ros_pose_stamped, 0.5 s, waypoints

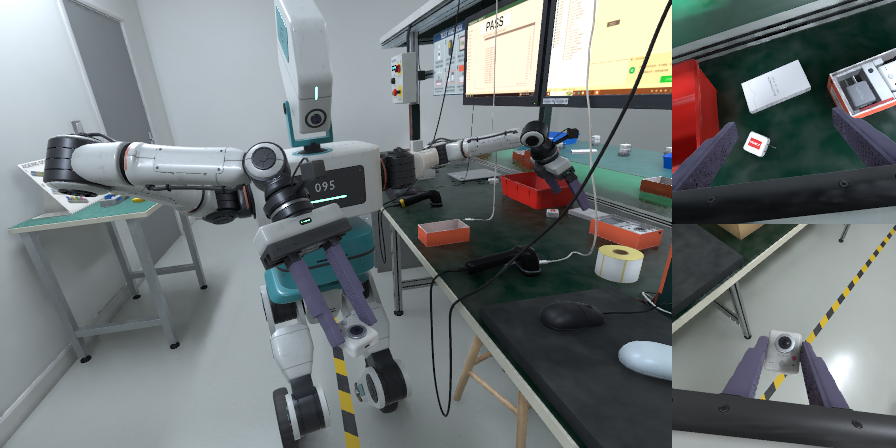R 534 -87 922, 61 22 -76, 33 -94 0, 44. L 130 798 836, 9 56 -82, 95 -29 -9, 128. Base. Camera 887 -191 1207, -90 25 -35, 31 95 -10
right_pose: {position: {x: 0.5340, y: -0.0866, z: 0.9224}, orientation: {x: -0.924, y: -0.159, z: -0.342, w: 0.058}}
right_gripper: {position: 0.0439}
left_pose: {position: {x: 0.1302, y: 0.7982, z: 0.8359}, orientation: {x: -0.775, y: -0.557, z: -0.212, w: 0.212}}
left_gripper: {position: 0.1275}
base: {forward: 0.0000, left: 0.0000, turn_left: 0.000}

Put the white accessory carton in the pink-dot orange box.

right_pose: {position: {x: 0.5339, y: -0.0866, z: 0.9227}, orientation: {x: -0.924, y: -0.159, z: -0.342, w: 0.058}}
right_gripper: {position: 0.0342}
left_pose: {position: {x: 0.1369, y: 0.8810, z: 0.8284}, orientation: {x: -0.705, y: -0.656, z: -0.198, w: 0.184}}
base: {forward: -0.0002, left: 0.0000, turn_left: 0.000}
